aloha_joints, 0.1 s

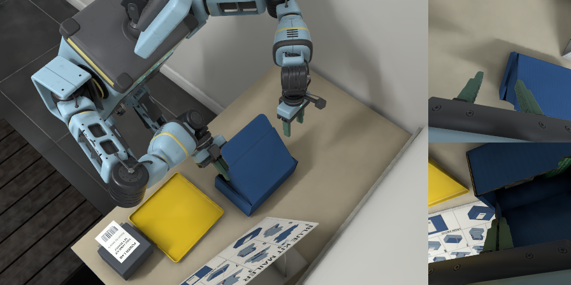R joints 122 23 -110 125 -151 97 120, 524 -88 121, 84 -11 -54, 17 98 7, 2. L joints 137 31 -106 89 96 -76 53, 600 159 182, 23 -2 -97, -7 -100 0, 60. Torso joints 385. Base. Camera 822 -627 1330, -29 43 -86, 80 60 3
[2.396, 0.537, -1.846, 1.555, 1.672, -1.334, 0.926, 0.55, 2.133, 0.405, -1.919, 2.187, -2.635, 1.695, 2.093, 0.02, 0.385, 0.000, 0.000, 0.000]

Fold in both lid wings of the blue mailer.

[2.338, 0.329, -1.836, 1.298, 1.762, -1.392, 0.856, 0.55, 2.132, 0.407, -1.922, 2.190, -2.646, 1.695, 2.098, 0.00, 0.386, 0.000, 0.000, 0.000]
